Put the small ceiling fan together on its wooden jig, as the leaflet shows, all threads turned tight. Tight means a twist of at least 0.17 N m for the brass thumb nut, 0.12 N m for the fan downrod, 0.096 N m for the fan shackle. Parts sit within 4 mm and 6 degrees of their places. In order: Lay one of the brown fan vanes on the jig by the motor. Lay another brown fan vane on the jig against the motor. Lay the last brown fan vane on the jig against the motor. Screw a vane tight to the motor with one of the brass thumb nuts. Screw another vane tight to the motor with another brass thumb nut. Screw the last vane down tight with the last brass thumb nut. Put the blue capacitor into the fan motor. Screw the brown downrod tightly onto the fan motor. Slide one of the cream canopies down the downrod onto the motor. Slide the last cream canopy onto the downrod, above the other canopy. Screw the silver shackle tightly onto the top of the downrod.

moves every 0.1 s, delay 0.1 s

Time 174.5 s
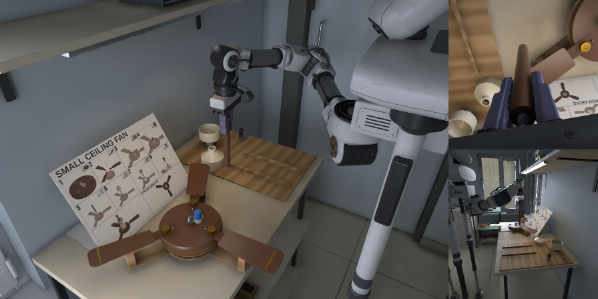C533 R497633473500600501458500409020e569595523

R469492446499466500500
R468492447500466500500
R468493447500466501500
R470495450500466501500
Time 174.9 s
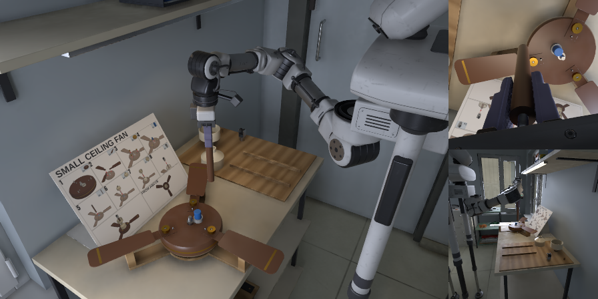C533 R484630451500600500507500400020e543593514

R472498453500468500500
R479505465500474500500
R488514481500483501500
R496514494499491501500
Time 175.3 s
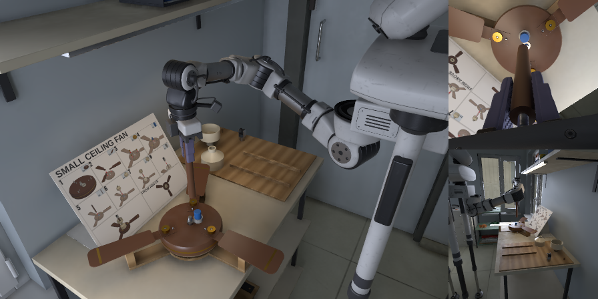C533 R471630431500600501553500415020e523596500

R499507499
R500501500500499500500
hold
hold
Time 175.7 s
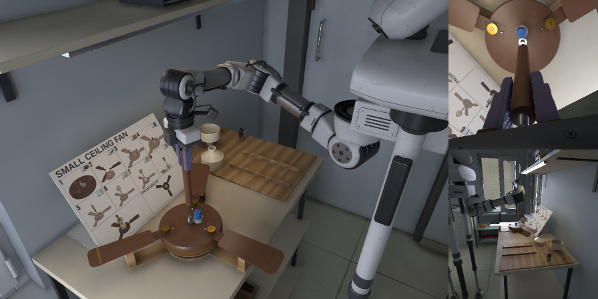C533 R470633431500600500558500418020e523597500

R500501500
R499509500
R499518500
R499524501
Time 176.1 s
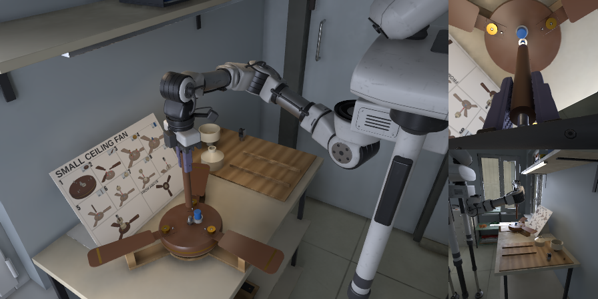C533 R470636431500600500558500418020e522598500

R499525501
R499521500
R500517500
R500513500
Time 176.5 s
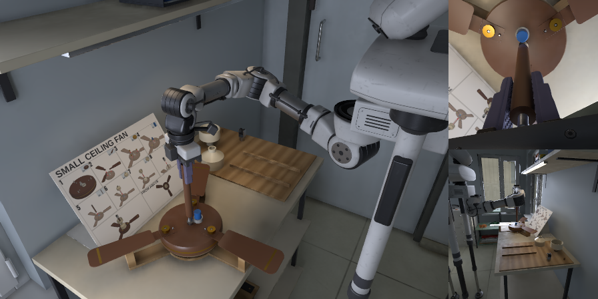C533 R470646431500600500558500418020e522603502

R500511500
R500507500
hold
hold
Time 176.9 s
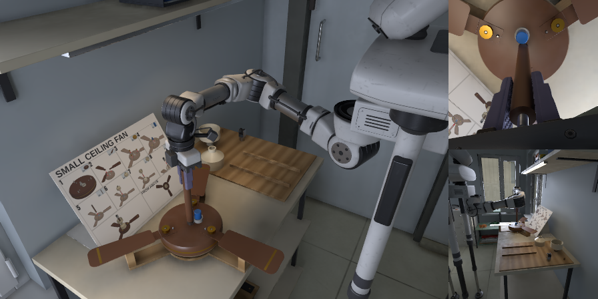C533 R470650431500600500558500418021e522606503

hold
hold
R501499500500524500500e503490500
R501499500500548500500
R501499500500559500500
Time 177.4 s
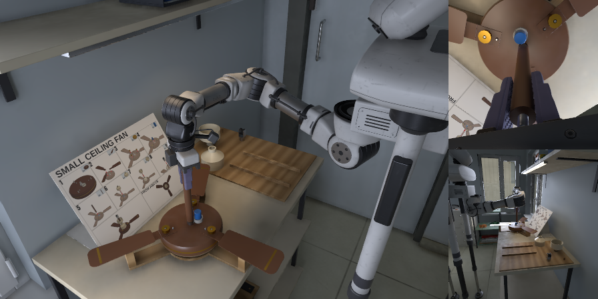C533 R470650431500600500528500404020e523602503

R501499500500560500500
R501499500500560500500
R501499499500560500500
R500499499500560500500
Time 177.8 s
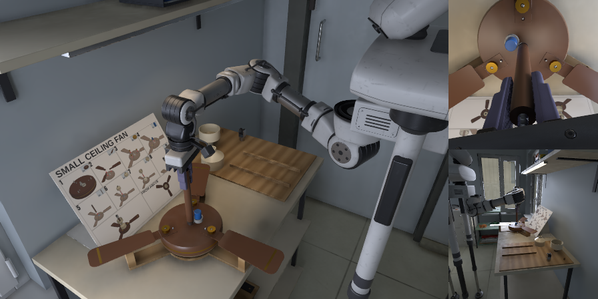C533 R470650431500600500455500411020e524598502

R500499499500560500500e502494499
R500499499500560501500
R500499499500560501500e501496499
R500499499500560501500e500501501
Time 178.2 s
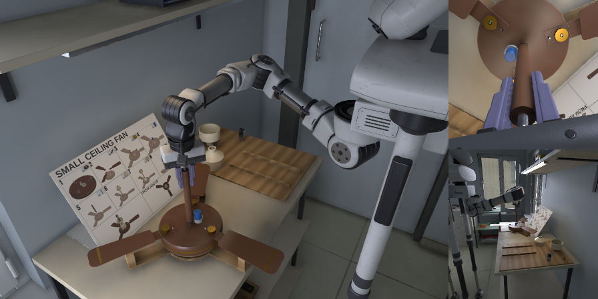C533 R470650431500600500403500477020e525594501

R500499499500559501500
R500499499500559501500e499502500
R499499499500560501500
R499499499500560501500e498504500
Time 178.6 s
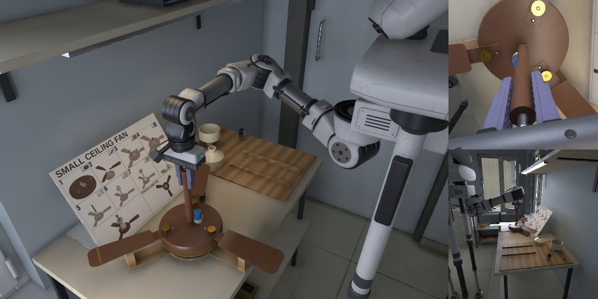C533 R470650431501600500419500559020e525593501

R499499499500560501500e499502500
R499499499500559501500
R499499500500559501500e500500500
R499499500500560501500
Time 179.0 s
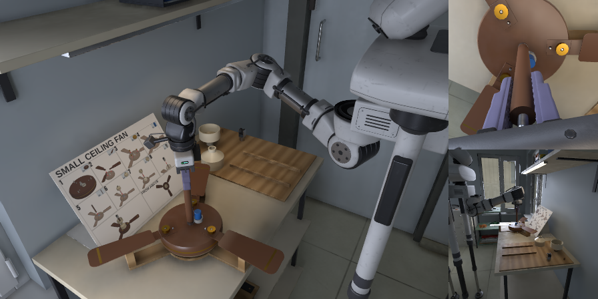C533 R470650431501600500492500600020e526593501

R499499500500560501500e499504501
R499499500500560501500e500500500
R499499500500560501500e501497499
R499499500500560501500e501498500
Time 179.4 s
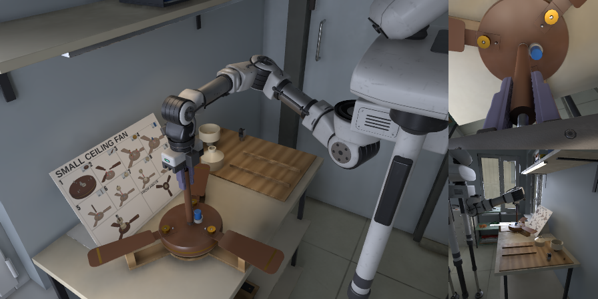C533 R470650431501600500571500571020e525594501

R499499500500559501500
R499499501500559501500e504487497
R500499501500556501510
R500499501501536501508
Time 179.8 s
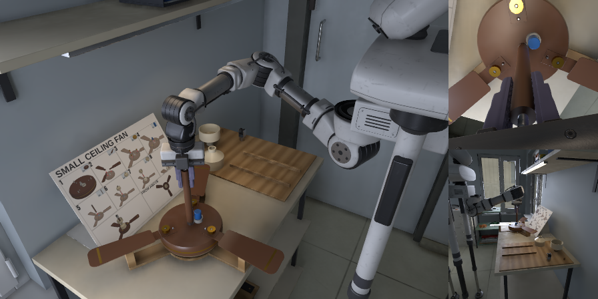C533 R470650431500600499600500493020e526591501

R500499500501514501500
hold
hold
hold
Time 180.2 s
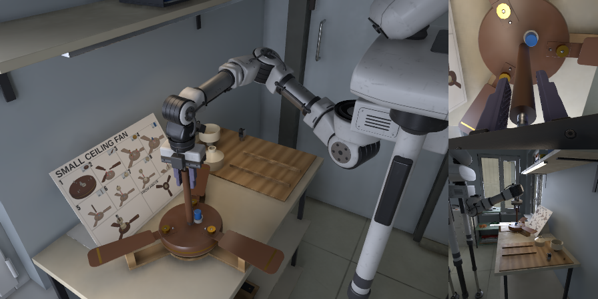C533 R470650431500600500596500471030e527588500

hold
hold
hold
hold
R500500500500475499500
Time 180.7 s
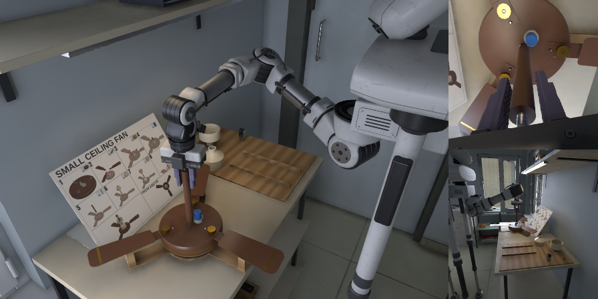C533 R470650431500600500596501471028e527588500

R500501500500451499500
R499501500500440500500
R500500500500439500500e493522504
R500499500500439500500
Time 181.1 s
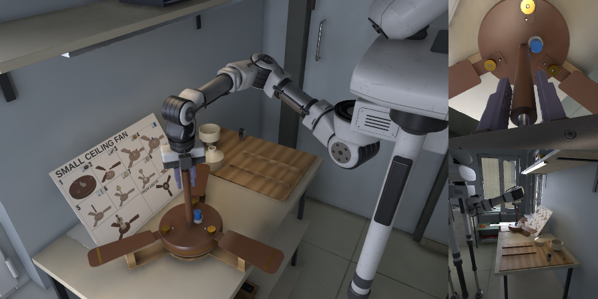C533 R470650431500600500593500537028e526593501

R500500500500440500500
R500501500500440500500
R500500500501439500500
R500500500501439500500
